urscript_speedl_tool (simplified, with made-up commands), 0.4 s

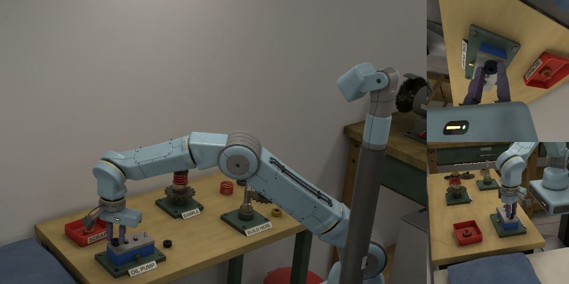R -211 942 1510, -1 100 -1, -95 -1 32, 23. Base. Camera 1029, 2 40 92, 100 -6 0

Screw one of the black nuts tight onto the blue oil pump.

speedl(in_tool([-0.021, -0.010, 0.000, 0.00, 0.01, 2.13]), a=5)
rq_move(255)
set_base([0.000, 0.000, 0.000])
